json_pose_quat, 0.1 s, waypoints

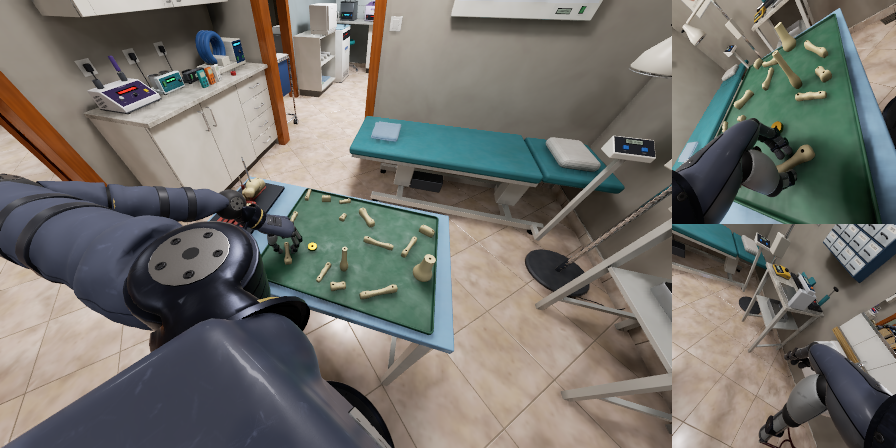R 384 -492 285, 0 0 -100, 99 -17 0, 96, tips 15 -12 123, 21 106 124, 4 106 125, -13 107 122, -28 104 102. L 242 477 26, 0 1 -100, -89 45 1, 22, tips 15 -28 125, 24 -65 125, 6 -66 126, -10 -40 66, -21 -39 60. Base. Head 51 48. Camera 100 62 592, 43 52 -74, 77 -63 0
{"right": {"position": [0.384, -0.492, 0.285], "rotation": [0.000, -0.765, -0.644, -0.002], "gripper": 0.096, "thumb": [0.015, -0.012, 0.123], "index": [0.021, 0.106, 0.124], "middle": [0.004, 0.106, 0.125], "ring": [-0.013, 0.107, 0.122], "little": [-0.028, 0.104, 0.102]}, "left": {"position": [0.242, 0.477, 0.026], "rotation": [0.000, -0.524, 0.852, 0.005], "gripper": 0.022, "thumb": [0.015, -0.028, 0.125], "index": [0.024, -0.065, 0.125], "middle": [0.006, -0.066, 0.126], "ring": [-0.010, -0.040, 0.066], "little": [-0.021, -0.039, 0.060]}, "base": [0.000, 0.000, 0.000], "head": [0.884, 0.831]}

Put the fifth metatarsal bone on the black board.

{"right": {"position": [0.383, -0.492, 0.285], "rotation": [0.001, -0.764, -0.645, -0.002]}, "left": {"position": [0.242, 0.476, 0.021], "rotation": [0.001, -0.519, 0.855, 0.003], "gripper": 0.023, "index": [0.023, -0.065, 0.125], "middle": [0.006, -0.065, 0.125], "ring": [-0.010, -0.041, 0.067]}, "base": [0.000, 0.000, 0.001], "head": [0.867, 0.831]}
